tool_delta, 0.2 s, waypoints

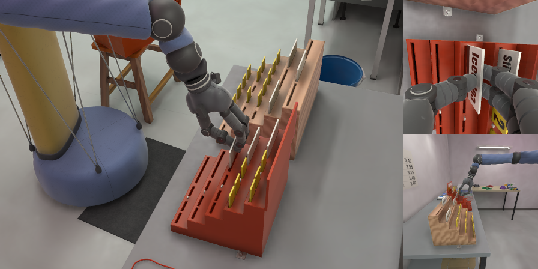R 34 894 911, 38 92 -9, 85 -39 -35, 0, tips 0 -2 172, 15 17 180, -15 18 180. Base. Camera 1054, -3 69 72, 100 4 0

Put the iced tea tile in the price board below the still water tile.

R500501500500500500500t500506497i500489496m500492497 B500500500
